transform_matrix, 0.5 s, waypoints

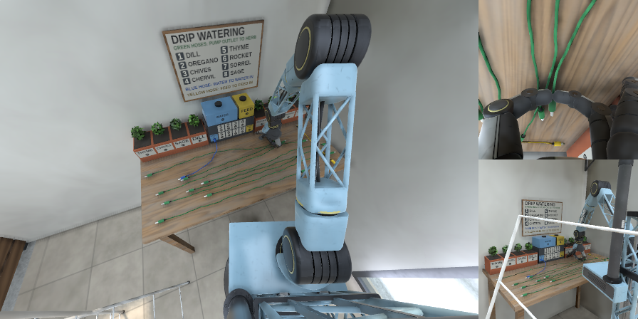R 724 -29 821, 16 -12 -98, 84 53 8, 0, tips 0 -21 157, 30 117 164, 0 1 160, -30 113 166. Base. Head -2 54. Camera 15 201 1605, 59 -2 -81, -3 -100 0
matrix: -0.515 0.842 0.165 0.724 0.837 0.535 -0.117 -0.029 -0.186 0.078 -0.979 0.821; gripper: 0.000; thumb: 0.000 -0.021 0.157; index: 0.030 0.117 0.164; middle: 0.000 0.001 0.160; ring: -0.030 0.113 0.166
base: 0.000 0.000 0.000
head: -0.028 0.938

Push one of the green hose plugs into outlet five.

matrix: -0.842 0.490 0.225 0.676 0.516 0.853 0.073 0.052 -0.157 0.177 -0.972 0.911; thumb: 0.000 -0.015 0.155; index: 0.030 0.111 0.168; middle: 0.000 -0.007 0.155; ring: -0.030 0.107 0.170
